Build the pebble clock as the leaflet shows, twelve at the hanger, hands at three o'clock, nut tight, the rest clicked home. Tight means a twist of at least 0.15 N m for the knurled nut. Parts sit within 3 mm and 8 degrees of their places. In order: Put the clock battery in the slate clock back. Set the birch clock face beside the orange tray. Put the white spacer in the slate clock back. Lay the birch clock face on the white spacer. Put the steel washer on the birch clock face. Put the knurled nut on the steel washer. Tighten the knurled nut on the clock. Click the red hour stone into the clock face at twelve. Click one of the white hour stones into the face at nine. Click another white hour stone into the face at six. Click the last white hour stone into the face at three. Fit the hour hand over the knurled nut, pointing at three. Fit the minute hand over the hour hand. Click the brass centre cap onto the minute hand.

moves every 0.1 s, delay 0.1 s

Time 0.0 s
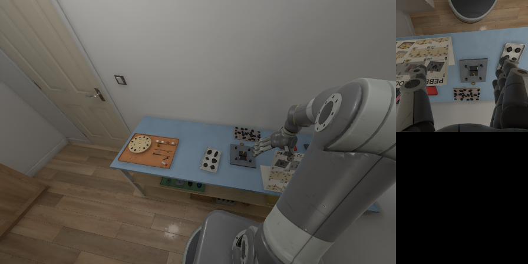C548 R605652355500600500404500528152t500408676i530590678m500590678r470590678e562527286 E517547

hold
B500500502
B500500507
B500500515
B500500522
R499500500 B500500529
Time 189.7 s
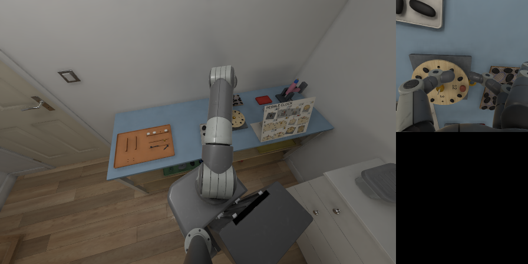C557 R556708450499600500479499598028t500473658i530625657m500524661r470625657e528582374 E466557

R449496483
R449497483
R450498483
R450499483
R450499483
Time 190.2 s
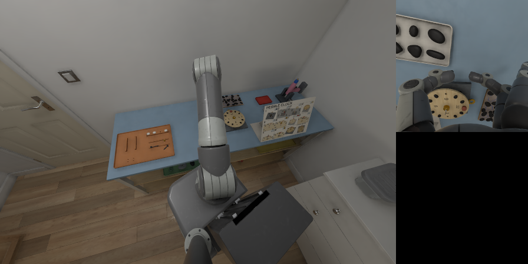C557 R528706440499600500478500598028t500473658i530625657m500524661r470625657e511570369 E466557

R450499483
R450499484500499500500
R450500483
R450500483
R450500483
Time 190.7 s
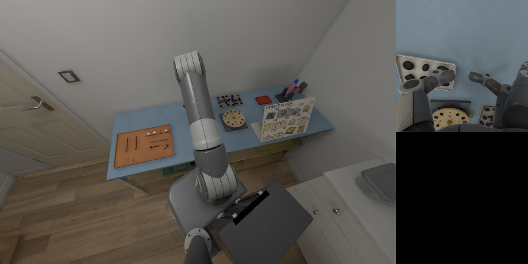C557 R497705430499600500477500597028t500473658i530625657m500524661r470625657e496564363 E466557

R449501483
R449503484e468502487
R450505483
R450507483
R451509484
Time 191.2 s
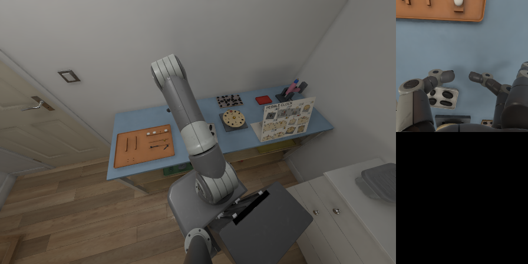C557 R469707420499600500477500597028t500473658i530625657m500524661r470625657e479564355 E466557

R452511484500499500500
R453511484
R457511485
R464511488
R471510491
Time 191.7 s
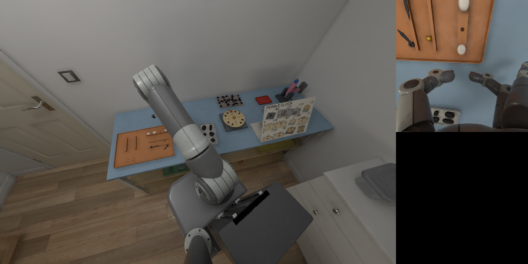C557 R443713411500600500477500597028t500473658i530625657m500524661r470625657e464569349 E466557

R480511493
R487510496
R494507498
hold
hold
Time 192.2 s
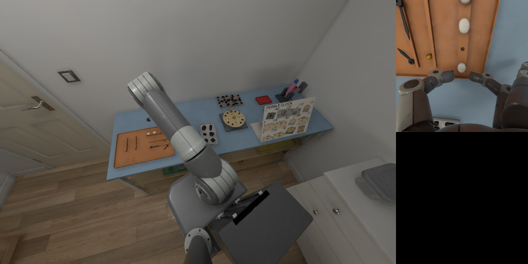C557 R435718409500600500477500597028t500473658i530625657m500524661r470625657e458574347 E466557

hold
R501504500
R501509500
R501511500
R500511500
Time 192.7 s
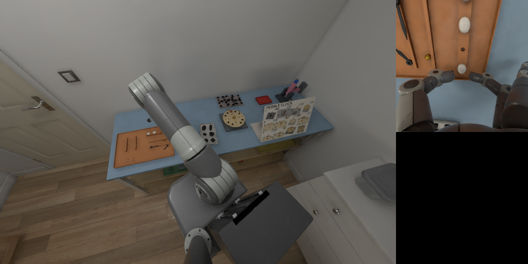C557 R435720409500600500476500597028t500473658i530625657m500524661r470625657e458576348 E466557

R500510500
R501508500
R501506501
R500505501
hold
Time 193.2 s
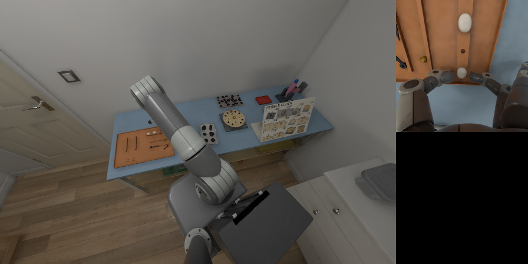C557 R435725409500600500476500597028t500473658i530625657m500524661r470625657e458579350 E466557

hold
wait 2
Rt500505500m500494500
hold
Rt500505500m500494500
Rt500504500m500494500
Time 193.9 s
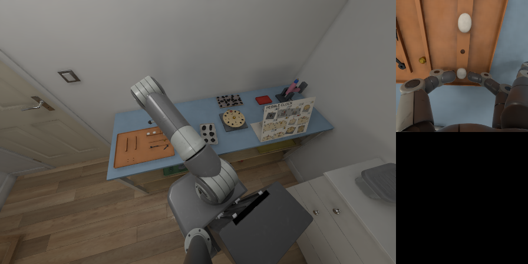C557 R435725409500600500477500597024t500475658i530625657m500522661r470625657e458580350 E466557

Rm500494500
Rt500503499m500494499
Rt500500499m500498499
Rt500501498i500498502m500495497r500498502
Ri500495505r500494505
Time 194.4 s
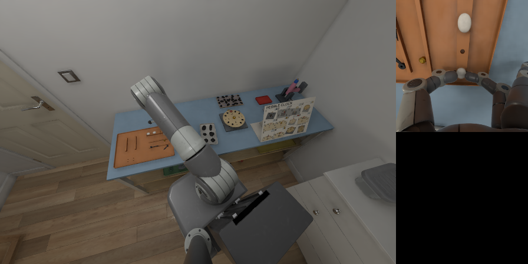C557 R435725409500600500477500597014t500479659i530625657m500516661r470625657e458580350 E466557

Rt500503499i500493506m500494497r500493506
Ri500493506r500493505
R500499499i500494505r500493505
R500498499r500494505
R500496500r500492505
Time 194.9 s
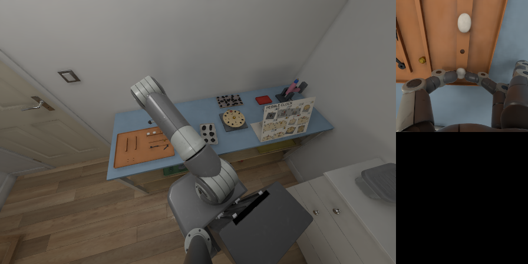C557 R435725409500600500477500597014t500479658i530617663m500516661r470616664e458580350 E466557

R500494500t500503498r500495503
R500492500
R500492500r500497502
R500491500
R501492500
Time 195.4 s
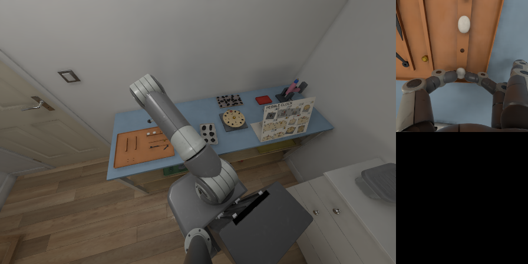C557 R435722409499600500477500597014t500478658i530614666m500515661r470608669e458577349 E466557

R500493500
R500496500
R500498500
hold
hold
hold
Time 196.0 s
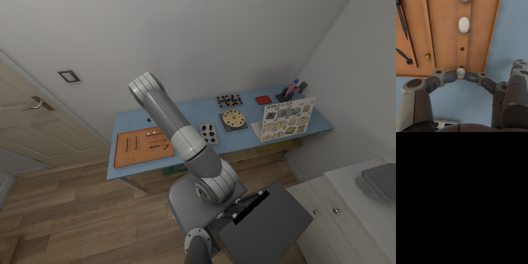C557 R435719409500600500477500597014t500478658i530614666m500515661r470605671e459575348 E466557

R509494502t500505497i500499501m500492496r500499500
R520488504i500497502m500491496r500497502
R532483507t500506497i500496503r500495503
R540481509i500496502r500494503
R545479510i500496502r500496502
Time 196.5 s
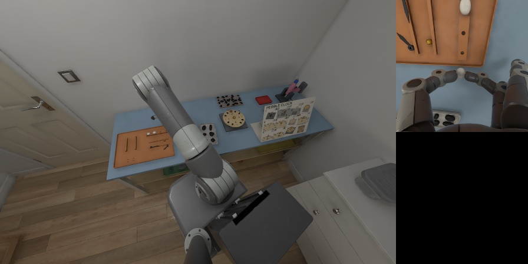C557 R446713411499600500476500597013t500478658i530611668m500515661r470602673e463570349 E466557

R548479510i500497502r500497501
R550481510499500499500i500493504r500497501
R550483510
R550487511i500496502r500497501
R552490511i500497501
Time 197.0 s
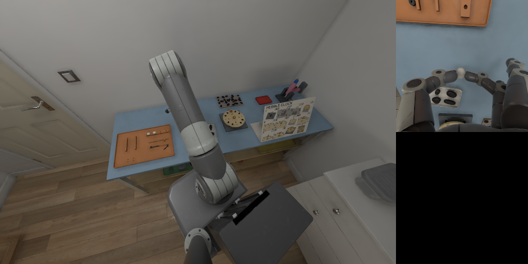C557 R473703417500600500476500597013t500478659i530602673m500515661r470596676e479559352 E466557

R553494511i500497501e526496508
R552497511500501500500i500496502e525499509
R552499510i500495502e527500511
R554500511e528502511
R554500511
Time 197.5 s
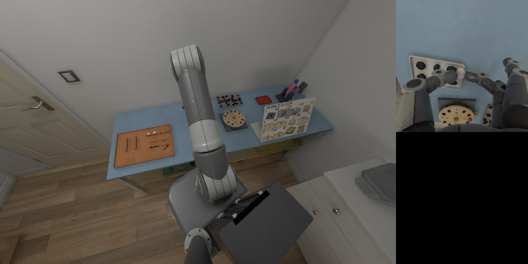C557 R503700423500600500477500597013t500478659i530596676m500515661r470594676e495557357 E466557

R553500511
R552499511
R552500511
R553500511
R553500511
